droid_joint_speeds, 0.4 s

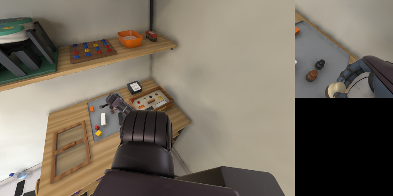R joints -5 25 30 99 2 -77 40, 359 -503 143, 1 0 -100, 43 -90 0, 14, tips 13 25 104, 20 53 105, 5 51 105, -8 35 48, -18 35 43. Torso joints 895. Base. Head -83 49. Camera 60 -81 754, 8 -65 -75, -99 -12 0

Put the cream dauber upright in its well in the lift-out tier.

[-0.40, 0.11, 0.50, 0.00, 0.33, 0.14, -0.12, 1.00, 0.000, -0.006, 0.002, -0.001, 0.003, 0.001, 0.003, 0.004, 0.000, -0.002, 0.004, -0.003, 0.000, 0.000, 0.000, 0.001, 0.000, 0.000, 0.000, 0.00, 0.00]
